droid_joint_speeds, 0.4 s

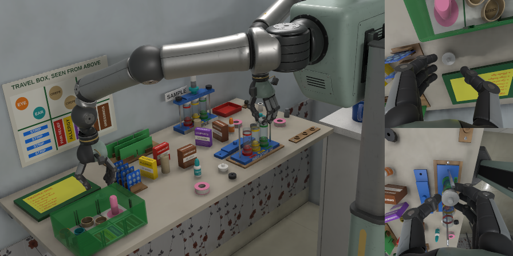R joints 99 17 -115 117 -66 2 1, 390 -49 1033, -6 -1 -100, -99 -12 6, 34, tips 0 -24 145, 23 17 145, 0 28 147, -23 17 145. L joints 89 53 -122 54 -63 19 -10, 561 559 973, -1 -2 -100, 28 96 -2, 47, tips 0 33 145, 23 -31 146, 0 -32 147, -23 -31 147. Torso joints 900. Base. Camera -643 1193 1759, 68 -59 -42, -68 -73 -6

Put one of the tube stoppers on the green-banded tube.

[0.00, 0.00, 0.00, -0.01, 0.00, 0.00, 0.00, 0.60, 0.000, -0.026, 0.000, 0.000, 0.030, 0.003, 0.000, 0.022, -0.002, 0.000, 0.030, 0.003, -0.07, -0.04, 0.01, -0.08, 0.03, 0.05, 0.02, 0.63, 0.000, 0.000, 0.000, 0.000, 0.000, 0.000, 0.000, 0.000, 0.000, 0.000, 0.000, 0.000, 0.000, 0.000, 0.000, 0.000]
